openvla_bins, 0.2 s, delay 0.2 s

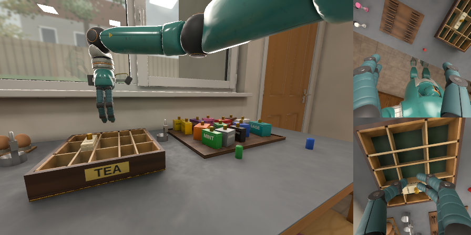R -220 -2 429, 5 99 13, 31 11 -94, 18, tips 0 -18 145, 12 17 147, -12 17 146. L -378 -220 36, 0 99 16, 69 -12 71, 126, tips 0 75 145, 12 -74 147, -12 -74 147. Base. Head -46 9. Camera 205, 0 -99 -16

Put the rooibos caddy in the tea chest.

161 125 145 128 145 133 37 128 128 128 128 128 128 128 128 128 128 128 128 128 128 128 255 128 128 128 128 128 128 128 128 128 128 128 128 128 128
